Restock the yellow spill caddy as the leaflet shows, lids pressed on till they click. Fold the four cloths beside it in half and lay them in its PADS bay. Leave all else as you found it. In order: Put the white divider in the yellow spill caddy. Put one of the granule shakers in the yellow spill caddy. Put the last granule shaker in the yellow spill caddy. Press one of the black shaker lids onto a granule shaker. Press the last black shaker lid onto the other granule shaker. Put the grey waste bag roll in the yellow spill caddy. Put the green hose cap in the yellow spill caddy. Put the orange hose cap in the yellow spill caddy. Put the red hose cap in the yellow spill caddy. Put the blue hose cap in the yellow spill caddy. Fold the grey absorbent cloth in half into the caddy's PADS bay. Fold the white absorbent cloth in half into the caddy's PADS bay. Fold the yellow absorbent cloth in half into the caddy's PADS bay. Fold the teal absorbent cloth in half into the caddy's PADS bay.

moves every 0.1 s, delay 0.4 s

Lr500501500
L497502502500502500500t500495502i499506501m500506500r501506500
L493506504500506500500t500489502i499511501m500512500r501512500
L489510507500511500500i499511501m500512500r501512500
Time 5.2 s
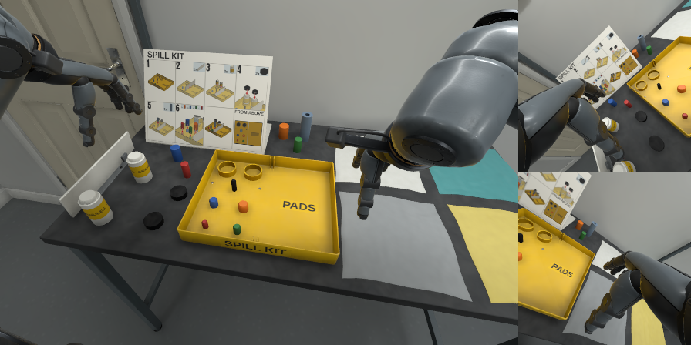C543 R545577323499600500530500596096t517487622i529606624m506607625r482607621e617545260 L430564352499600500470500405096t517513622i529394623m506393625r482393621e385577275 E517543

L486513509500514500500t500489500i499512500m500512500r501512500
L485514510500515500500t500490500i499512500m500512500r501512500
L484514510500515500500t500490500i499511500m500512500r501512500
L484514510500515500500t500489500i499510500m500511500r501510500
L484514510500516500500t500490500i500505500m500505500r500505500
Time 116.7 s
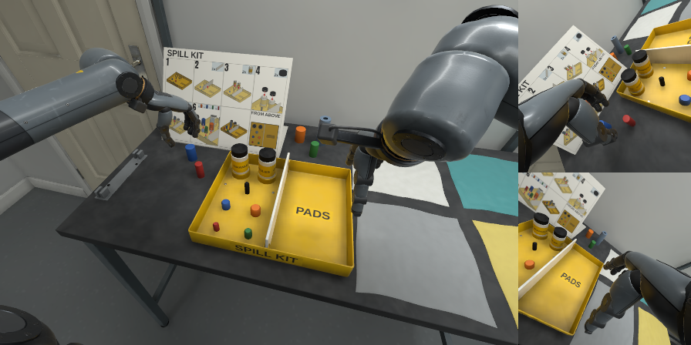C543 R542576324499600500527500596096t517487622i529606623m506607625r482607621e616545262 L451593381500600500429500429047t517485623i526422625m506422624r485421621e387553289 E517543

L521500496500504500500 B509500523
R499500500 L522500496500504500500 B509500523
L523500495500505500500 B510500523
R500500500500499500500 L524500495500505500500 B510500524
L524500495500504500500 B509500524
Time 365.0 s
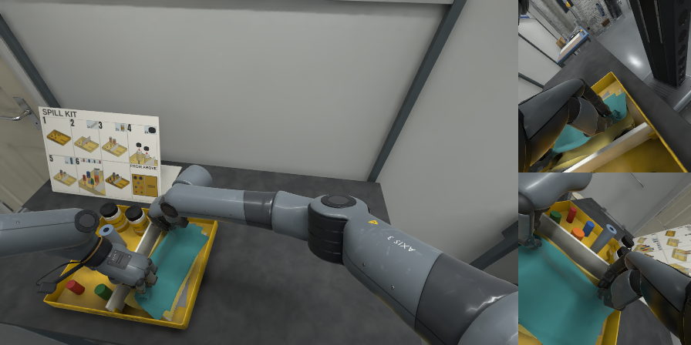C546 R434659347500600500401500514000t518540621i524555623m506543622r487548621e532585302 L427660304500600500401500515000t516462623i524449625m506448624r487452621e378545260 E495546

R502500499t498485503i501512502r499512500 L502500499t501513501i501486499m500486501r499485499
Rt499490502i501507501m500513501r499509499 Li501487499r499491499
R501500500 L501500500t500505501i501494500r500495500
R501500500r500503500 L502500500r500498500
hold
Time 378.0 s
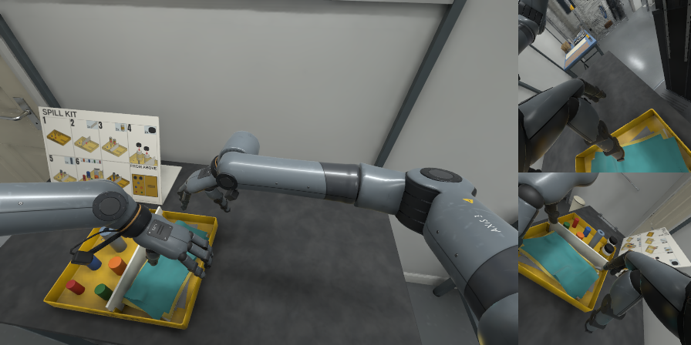C546 R466635348500600499401500514096t516488622i529606624m506607625r482607621e569577309 L457633307500600500401500515096t517513622i529396624m506393624r482393621e380535263 E495546

R527494504 L522497502
R527494504 L522496502
R527494503e519490494 L522495501
R526493502 L522495500
R526494501 L522496498
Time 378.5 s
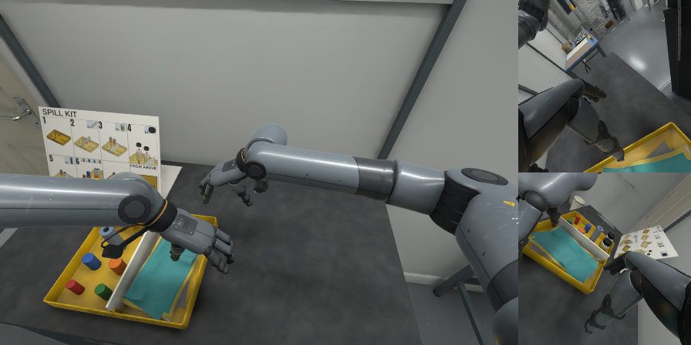C546 R480631351500600500401500514096t516488622i529605624m506607625r482607621e581574306 L470631309500600500401500515096t517513622i529397624m506393624r482393621e385534272 E495546

R527495500 L522495498
R527495498 L522494498
R527494498 L522495496
R527495497 L522495496e513493512
R527495496 L522494497
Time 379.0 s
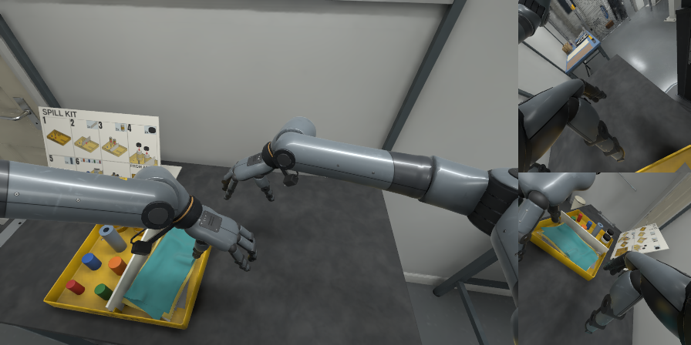C546 R495628352500600499401500514096t516488622i529605624m506607625r482607621e592570302 L482629309500600500401500515096t517513622i529398625m506393624r482393621e391534280 E495546

R527495496 L522494497
R527495496 L522494496
R526495496 L521494497
R527496496 L521494497
R527496496e515486486 L522494497501499499500
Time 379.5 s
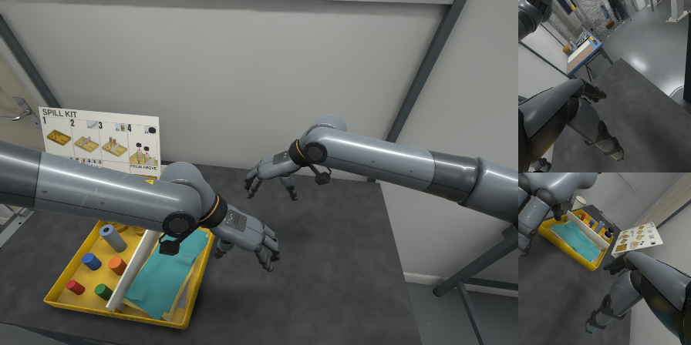C546 R510625350500600499401500514096t516488622i529605624m506607625r482607621e602566295 L494626307500600500401500515096t517513622i529398625m506393624r482393621e398531287 E495546

R527495496501500499500e514486486 L522494497e518494510
R527494496 L522495496500500500500e518495510
R525495496 L521495497e517497509
R520497497 L516496497
R513498498 L510497498
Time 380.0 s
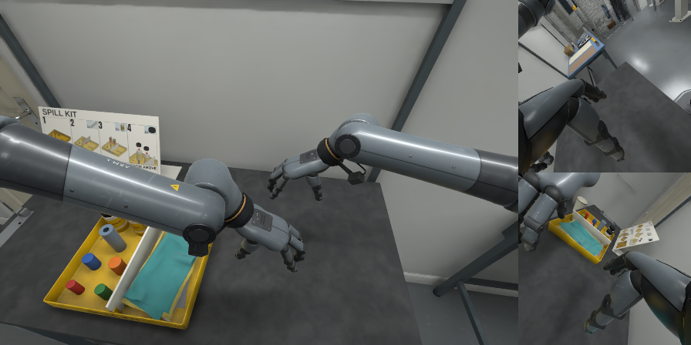C546 R525623348500600499401500514096t516488622i529605624m506607625r482607621e611561287 L506623306500600500401500514096t517513622i529398625m506393624r482393621e407530293 E495546

L504498499
R500499500
R500500500
hold
hold
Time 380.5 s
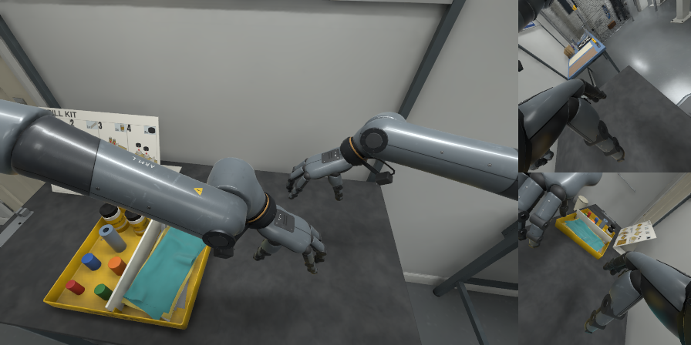C546 R536621347500600500401500514096t516488622i529605624m506607625r482607621e616556280 L515621304500600500401500514096t517513622i529398625m506393624r482393621e414528297 E495546

R500500500
hold
hold
hold
L500500500
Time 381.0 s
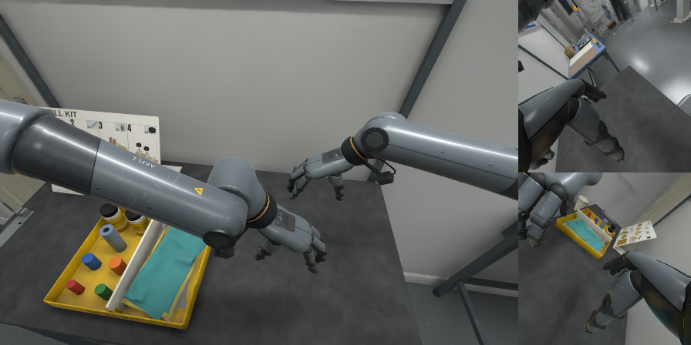C546 R536621347501600500401501514096t516488622i529605624m506607625r482607621e617556279 L515621304500600500401500514096t517513622i529398625m506393624r482393621e415528297 E495546

hold
hold
L500500500
hold
hold
hold
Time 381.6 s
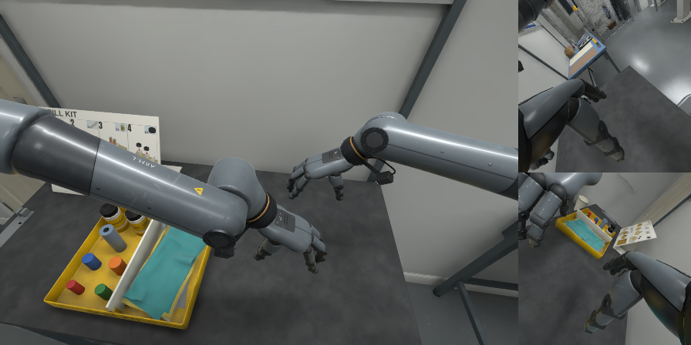C546 R536621347501600500401501514096t516488622i529605624m506607625r482607621e617556280 L515621304500600500401500514096t517513622i529398625m506393624r482393621e415528297 E495546

hold
hold
hold
hold
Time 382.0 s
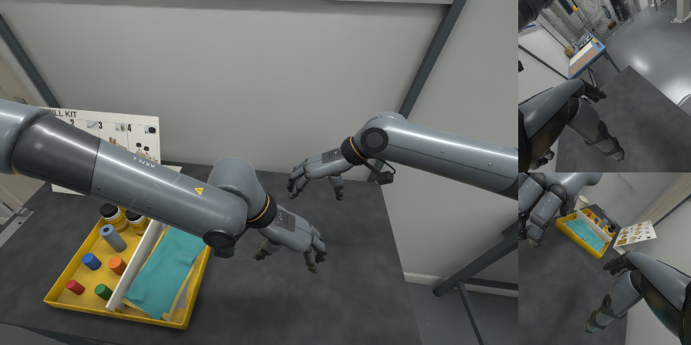C546 R536621347501600500401501514096t516488622i529605624m506607625r482607621e617556280 L515621304500600500401500514096t517513622i529398625m506393624r482393621e415528297 E495546

hold
hold
hold
hold
hold
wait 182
done
